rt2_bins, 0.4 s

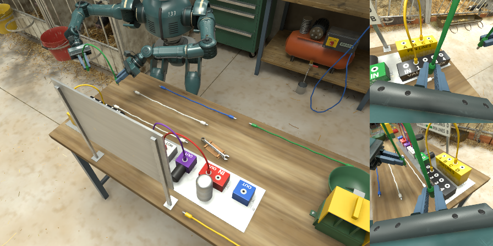R 461 -337 1027, 65 58 -49, 69 -72 5, 14. L 515 -138 1011, 56 -69 -46, -80 -59 -9, 14. Base. Camera 1458 495 1889, -62 -19 -76, -23 97 -6

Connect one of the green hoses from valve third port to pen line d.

0 186 110 127 143 122 122 255 132 98 128 111 132 140 255 128 128 128
